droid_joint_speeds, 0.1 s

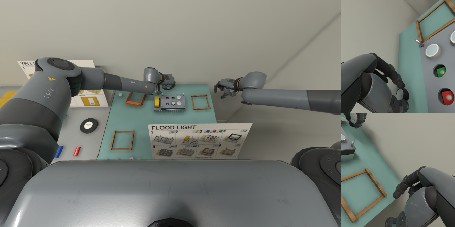R joints 61 86 -98 112 41 -18 51, 553 -302 127, 1 -1 -100, 91 41 0, 22, tips 17 20 123, 26 73 125, 6 44 75, -13 40 66. L joints 74 37 -108 80 38 -12 38, 645 14 75, 25 6 -97, -45 89 -6, 10, tips 16 -28 123, 25 -64 124, 6 -45 64, -13 -41 57. Torso joints 750. Base. Head 0 62. Camera 115 1 686, 47 0 -88, 0 -100 0

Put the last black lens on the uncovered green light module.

[0.00, 0.00, 0.01, 0.01, -0.01, -0.02, 0.01, 0.77, 0.000, 0.000, 0.000, 0.000, 0.000, 0.000, 0.000, 0.000, 0.000, 0.000, 0.000, 0.000, 0.89, -0.31, -1.33, -0.04, 0.24, 1.68, -0.30, 1.00, 0.000, 0.000, 0.000, 0.000, 0.000, 0.000, 0.000, 0.000, 0.000, 0.000, 0.000, 0.000, -0.001, 0.000, 0.000, 0.00, 0.00, 0.00]
